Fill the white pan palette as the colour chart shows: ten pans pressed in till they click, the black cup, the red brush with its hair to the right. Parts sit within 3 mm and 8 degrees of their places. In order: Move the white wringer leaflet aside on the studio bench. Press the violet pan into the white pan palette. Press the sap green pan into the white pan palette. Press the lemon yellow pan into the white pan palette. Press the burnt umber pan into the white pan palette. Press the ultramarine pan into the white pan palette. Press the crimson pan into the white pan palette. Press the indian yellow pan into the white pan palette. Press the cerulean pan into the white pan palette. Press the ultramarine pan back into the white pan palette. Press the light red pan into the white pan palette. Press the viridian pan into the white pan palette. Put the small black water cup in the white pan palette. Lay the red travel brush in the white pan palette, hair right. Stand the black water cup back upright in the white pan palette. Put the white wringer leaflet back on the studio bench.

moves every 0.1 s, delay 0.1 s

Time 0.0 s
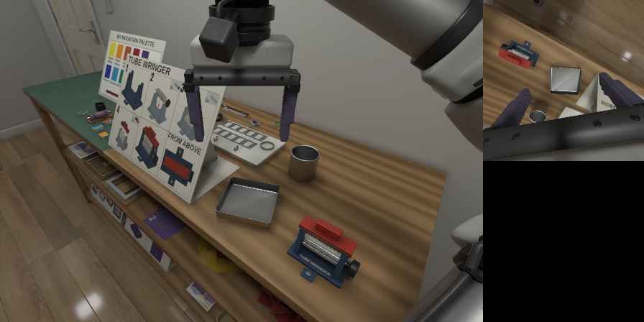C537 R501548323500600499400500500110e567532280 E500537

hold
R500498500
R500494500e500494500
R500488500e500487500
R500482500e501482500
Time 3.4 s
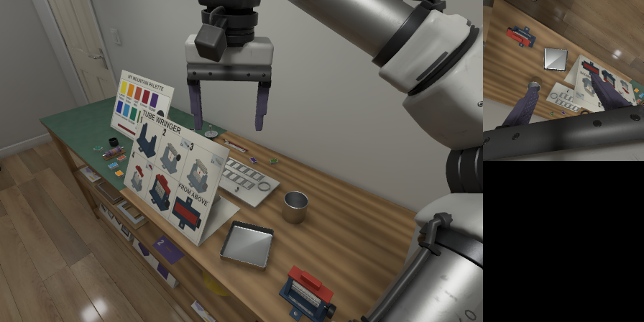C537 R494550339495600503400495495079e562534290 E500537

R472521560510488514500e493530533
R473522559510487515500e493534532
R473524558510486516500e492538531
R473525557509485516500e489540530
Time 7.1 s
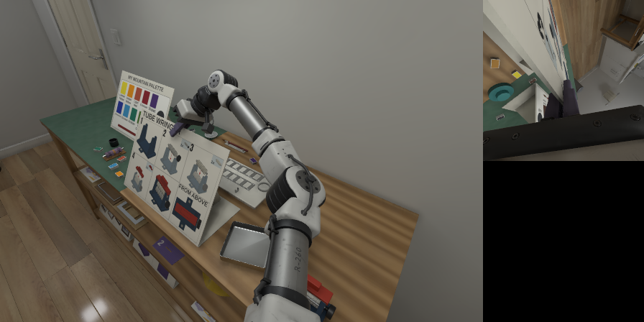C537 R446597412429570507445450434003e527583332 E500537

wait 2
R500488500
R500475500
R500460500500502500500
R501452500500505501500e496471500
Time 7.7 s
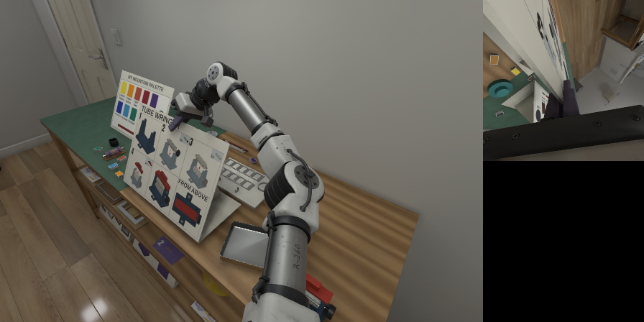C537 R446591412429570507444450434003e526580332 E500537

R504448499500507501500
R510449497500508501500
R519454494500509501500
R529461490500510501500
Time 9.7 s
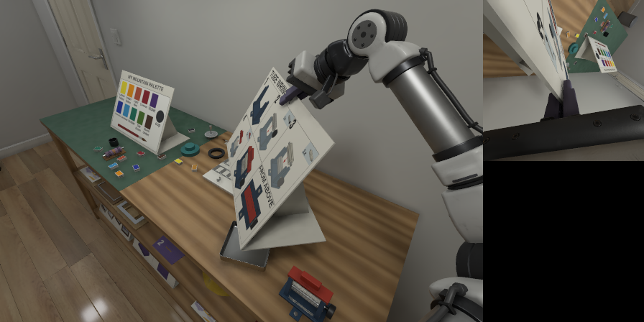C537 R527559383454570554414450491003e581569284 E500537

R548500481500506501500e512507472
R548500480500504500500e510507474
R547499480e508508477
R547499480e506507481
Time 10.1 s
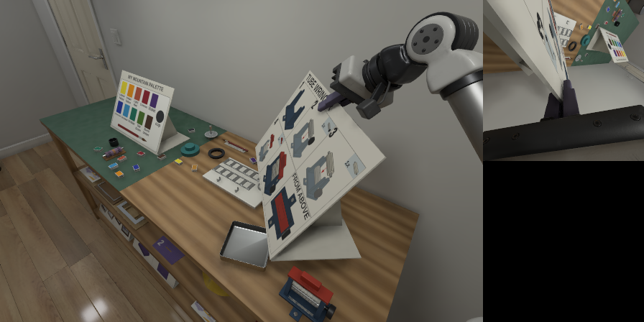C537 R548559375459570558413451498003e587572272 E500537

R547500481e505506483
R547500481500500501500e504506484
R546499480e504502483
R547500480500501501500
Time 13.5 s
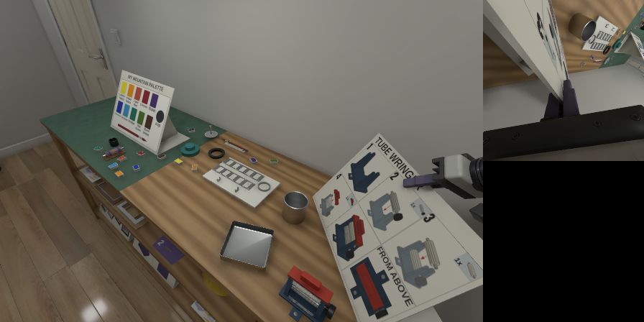C537 R597597355458570558414449498008e590600249 E500537

hold
hold
R501498498
R504493493500500499500
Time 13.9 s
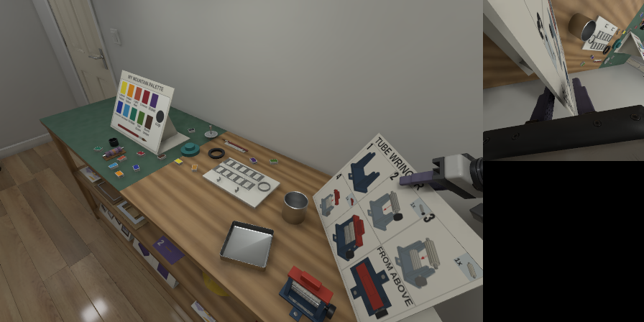C537 R597597355458569558414449498030e590600249 E500537

R509485487
R513478481
R514476480
R512480483
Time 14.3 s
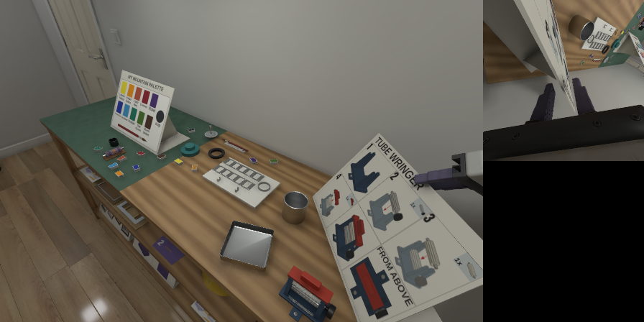C537 R602590348459570558413450498030e590597247 E500537

R508486489
R504494495
hold
hold
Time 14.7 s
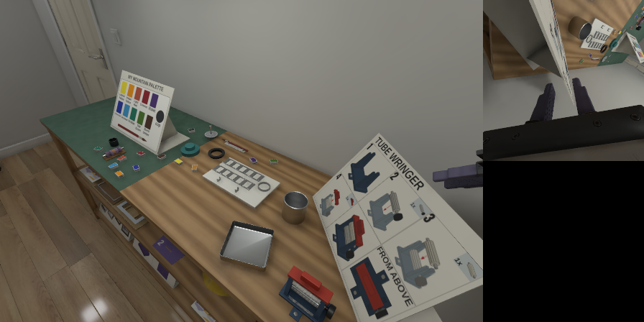C537 R605585345458570558413450498030e591594245 E500537

R500500500
R500496500
R500488500e502487501
R500478500
R500468500
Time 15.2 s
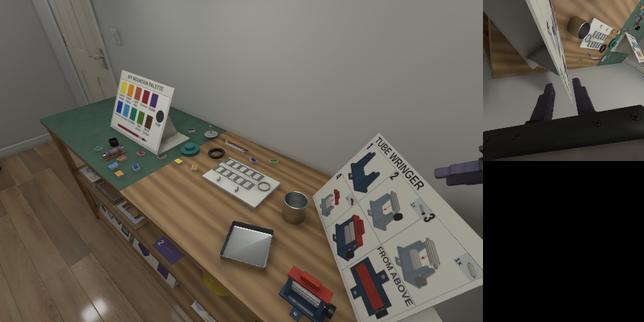C537 R605581345458570558413450498030e591591245 E500537

R499465500
R499471501
R500481500
R500491500
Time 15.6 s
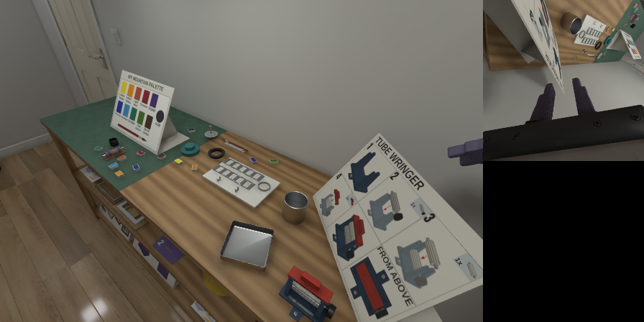C537 R605569345459570558413450498030e591582249 E500537

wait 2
R500500500
B501502499
B502505497
B503508495
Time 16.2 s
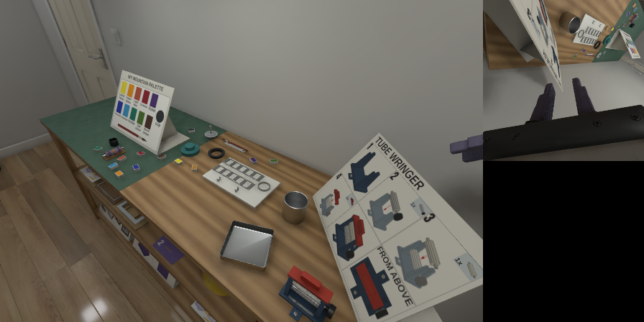C537 R604567345458570558413450498030e591581249 E500537

B503511493
B504514491
B505516489
B507519488
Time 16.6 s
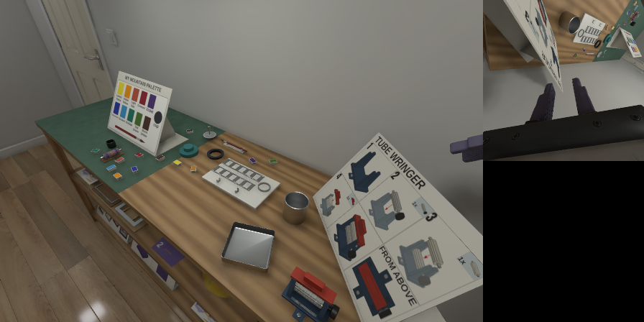C537 R604567345458570558413450498030e591581249 E500537

B508522486
B508524484
B509526483
B510529481
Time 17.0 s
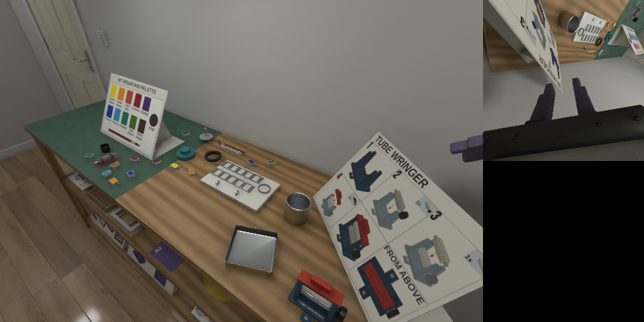C537 R605567344458570558413450498030e591581249 E500537

B511531480
B511533478
B512535477
B513537476
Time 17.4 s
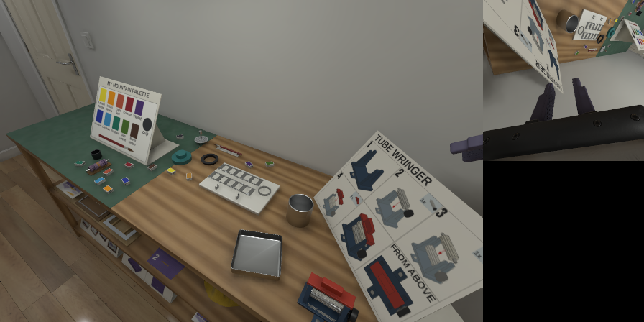C537 R605567345458570558413450498030e591581249 E500537

B514539475
B514540474
B515541473
B515543473
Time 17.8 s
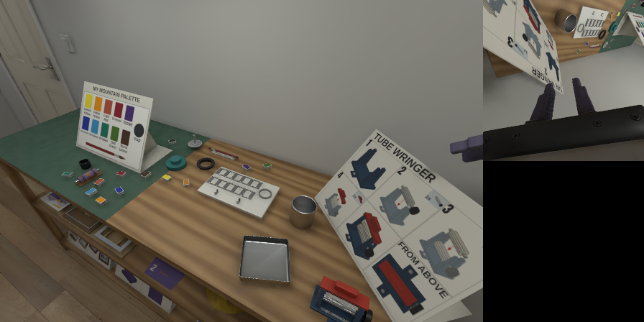C537 R605567344458570558413450498030e591581249 E500537

B515544472
B516544471
B516545470
B516546470
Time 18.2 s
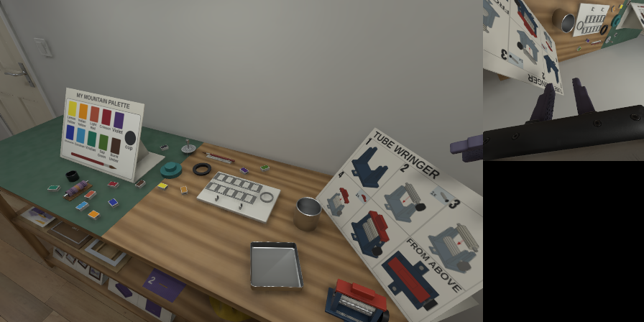C537 R605567345459570558413450498030e591581249 E500537

B516546470
B517546470
B517546470
B516545471
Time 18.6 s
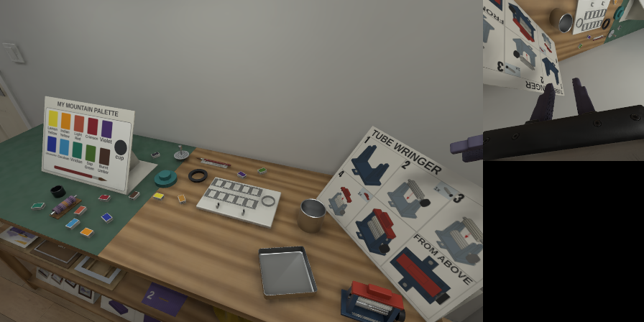C537 R605567345458570558413450498030e591581249 E500537

B516545471
B516544471
B516544471
B515543472
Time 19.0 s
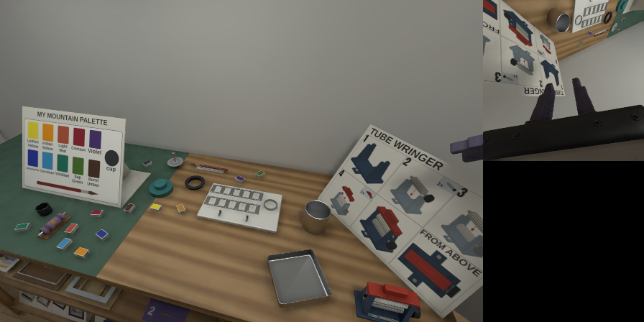C537 R605567345458570558413450498030e591581249 E500537

B514542473
B514540474
B514538475
B513537476
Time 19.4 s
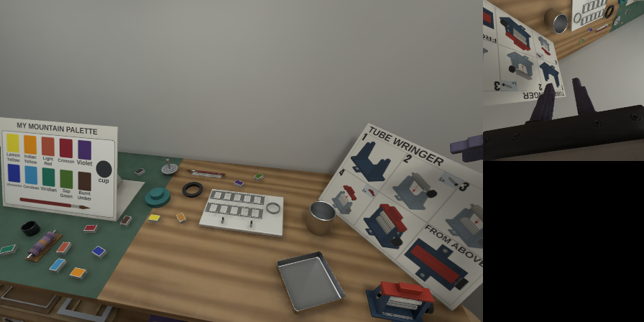C537 R605567345459570558413450498030e591581250 E500537

B512535477
B512534478
B511532480
B510529481
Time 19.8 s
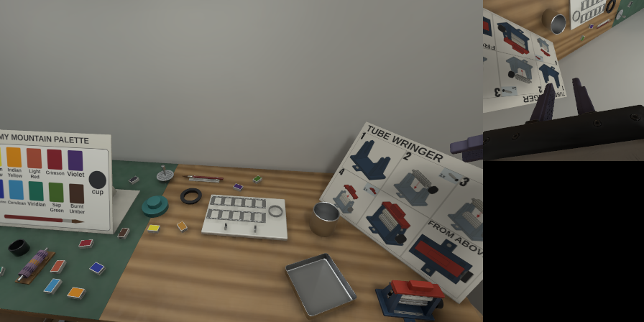C537 R605567345459570558413450498030e591581250 E500537

B509526483
B508524484
B507522486
B507520487
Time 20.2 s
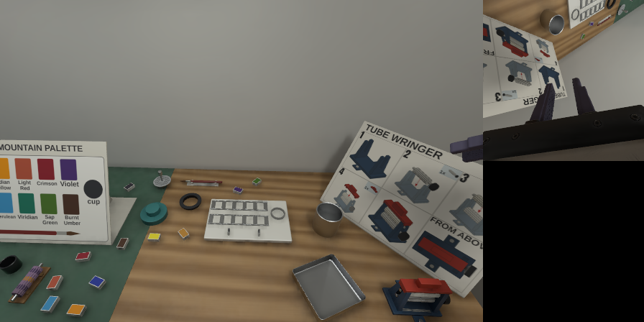C537 R605567345458570558413450498030e591581249 E500537

B506517489
B505514491
B504511493
B503508495
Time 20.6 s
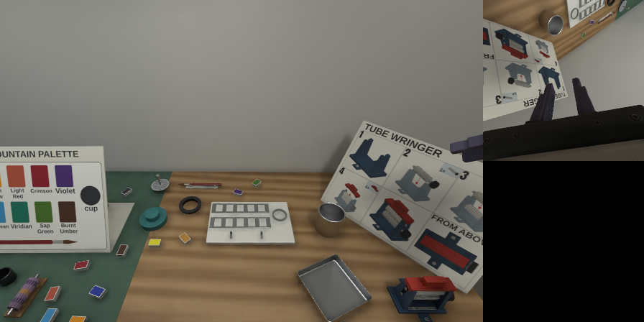C537 R605567344459570558413450498030e591581249 E500537

B501505496
hold
hold
hold
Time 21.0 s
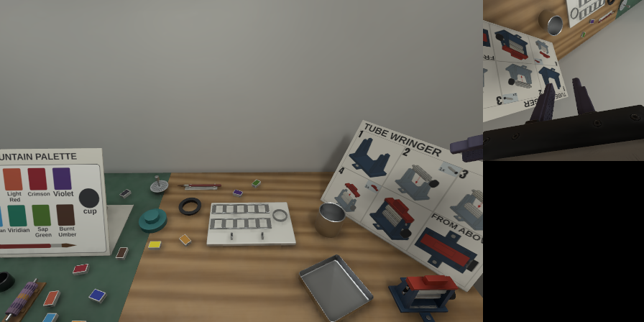C537 R605567345459570558413450498030e591581249 E500537

hold
hold
hold
hold
E500510
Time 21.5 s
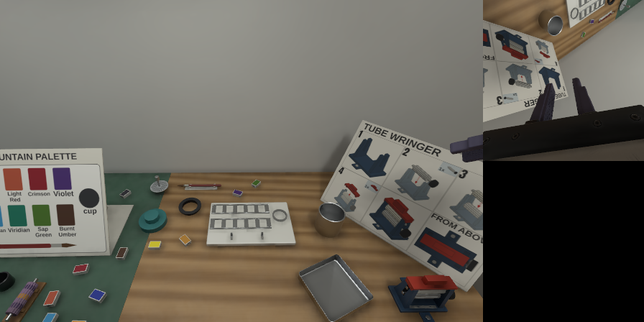C537 R605567345459570558413450498030e591581249 E500537

E501526
E501537
E501531
hold
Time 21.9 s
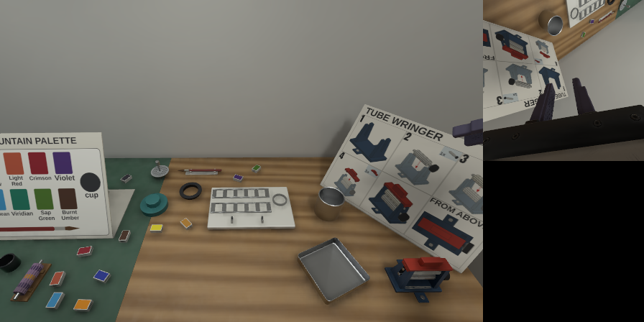C541 R605565345459570558413450498030e591579250 E500541

hold
hold
hold
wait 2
R490502506
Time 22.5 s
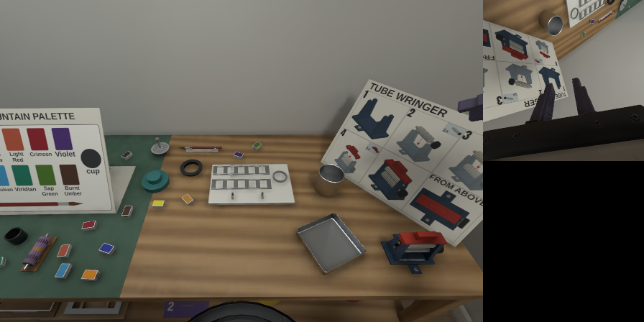C545 R605564345459570558413450499030e591578250 E500545

R479506513499501500516
R466510521497502498500
R457513526495503497500e500503507
R451517529493504497500e500499511
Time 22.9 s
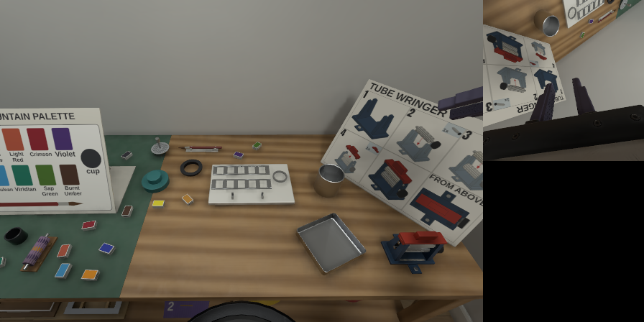C545 R597566350460572557413451501030e591580252 E500545

R449521530492504496500e499498516
R449526530492504496500e498497520
R451529529491505496500
R453532528490505495500
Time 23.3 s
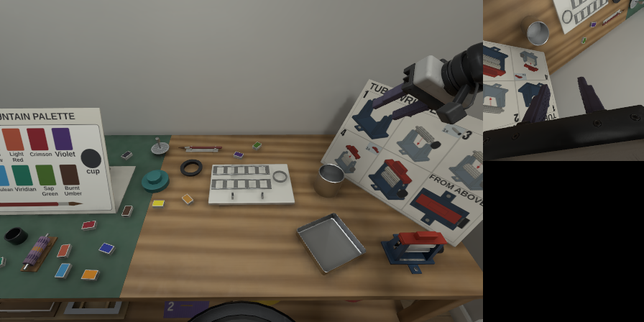C545 R575576363468580551411457511046e591579258 E500545

R454534527490505495500
R454535526490505495500e491491534
R455536526489505495500e488489538
R454535526489504495500e484490543
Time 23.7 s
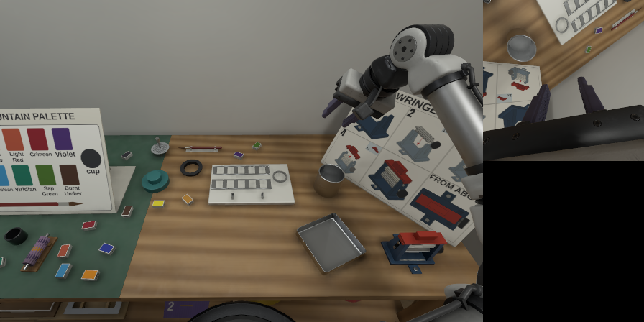C545 R555590374478589540409466524046e588577271 E500545

R454535526489504495500
R455536525490504494500
R455536525490503494500
R454536526490503495500e467498548
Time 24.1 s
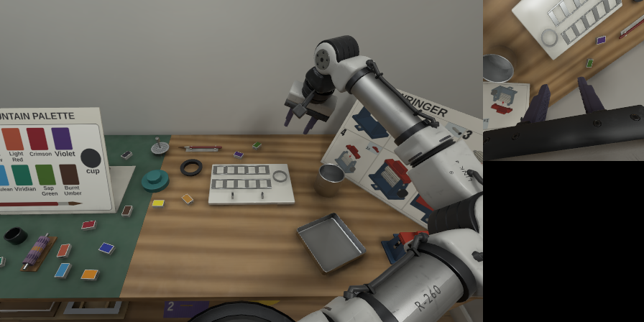C545 R536606385487596526409478535046e579574291 E500545

R454535526490503496500
R454535525491502496500
R454535525491502496500
R456535524492502496500
